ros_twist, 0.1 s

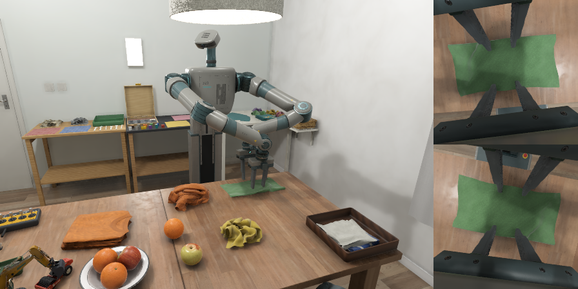R 538 128 43, -13 -1 -99, -5 100 0, 53. L 421 124 43, 12 1 -99, 7 -100 -1, 54. Base. Camera 1722 -469 712, -91 28 -32, 29 96 0

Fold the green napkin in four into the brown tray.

right_twist: {linear: {x: 0.000, y: 0.000, z: 0.000}, angular: {x: 0.00, y: 0.00, z: 0.00}}
right_gripper: {position: 0.053}
left_twist: {linear: {x: 0.000, y: 0.000, z: 0.000}, angular: {x: 0.00, y: 0.00, z: 0.00}}
left_gripper: {position: 0.054}
cmd_vel: {linear: {x: 0.000, y: 0.000}, angular: {z: 0.00}}
